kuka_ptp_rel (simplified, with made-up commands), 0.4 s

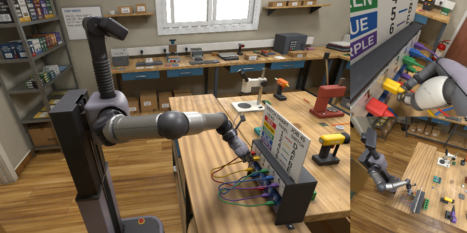R joints 114 36 52 94 61 82 -17, 609 -224 165, 57 0 -82, 0 -100 0, 0, tips 10 35 104, 14 45 106, 6 37 55, -8 34 49. Torso joints 833. Base. Camera 252 -867 737, 8 88 -47, 99 -11 -4

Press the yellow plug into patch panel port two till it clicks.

PTP_REL {A1 -0.99, A2 -1.65, A3 0.32, A4 -2.83, A5 0.55, A6 -0.66, A7 -0.88}
SET_middle({middle_x 0.0, middle_y 0.5, middle_z -1.5})
SET_ring({ring_x 0.0, ring_y 0.6, ring_z -0.9})
